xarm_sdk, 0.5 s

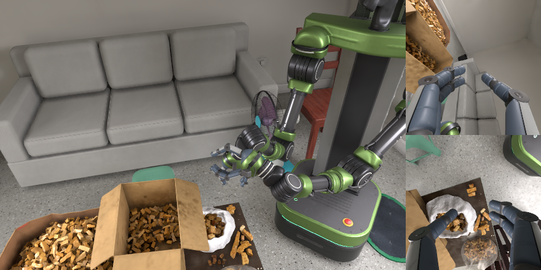R 537 -302 186, 0 0 -100, -56 83 0, 57, tips 0 -38 145, 12 36 147, -12 36 147. L 687 -283 423, 33 -94 -12, -34 -24 91, 29, tips 0 24 145, 12 -22 146, -12 -22 146. Camera 1285 126 1078, -63 -48 -60, -58 81 -5
right.set_servo_cartesian([536.6, -302.4, 185.8, -179.8, 0.1, -145.8])
right.set_gripper_position(386)
right.move_thumb(0.0, -38.0, 145.4)
right.move_index(11.5, 36.4, 146.6)
right.move_middle(-11.5, 36.4, 146.6)
left.set_servo_cartesian([687.3, -282.9, 422.9, 97.6, -23.1, 16.6])
left.set_gripper_position(196)
left.move_thumb(0.0, 23.6, 145.4)
left.move_index(11.5, -22.5, 146.4)
left.move_middle(-11.5, -22.5, 146.4)

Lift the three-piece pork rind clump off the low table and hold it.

right.set_servo_cartesian([536.1, -302.5, 131.4, -179.8, 0.1, -145.8])
right.set_gripper_position(390)
right.move_thumb(0.0, -38.2, 145.0)
right.move_index(11.5, 36.7, 146.6)
right.move_middle(-11.5, 36.7, 146.6)
left.set_servo_cartesian([687.5, -282.3, 368.6, 97.6, -23.1, 16.6])
left.set_gripper_position(199)
left.move_thumb(0.0, 24.0, 145.7)
left.move_index(11.5, -22.7, 146.7)
left.move_middle(-11.5, -22.7, 146.7)
